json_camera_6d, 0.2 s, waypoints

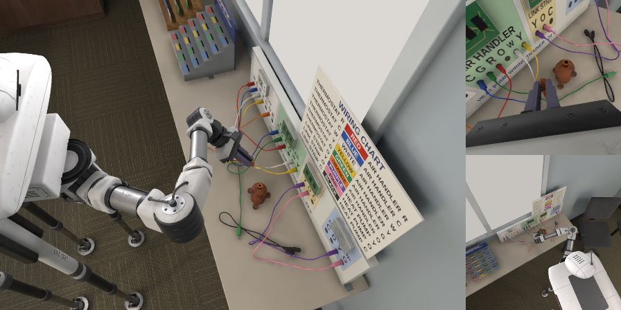R 52 20 1092, 68 56 47, -30 81 -51, 11. Base. Camera 1850, 0 -53 -85
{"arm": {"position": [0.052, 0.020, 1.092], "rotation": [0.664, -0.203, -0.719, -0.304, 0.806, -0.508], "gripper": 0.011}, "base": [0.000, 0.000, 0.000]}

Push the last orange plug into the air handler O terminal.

{"arm": {"position": [0.072, 0.012, 1.095], "rotation": [0.682, -0.296, -0.669, -0.152, 0.837, -0.525], "gripper": 0.000}, "base": [0.000, 0.000, 0.000]}
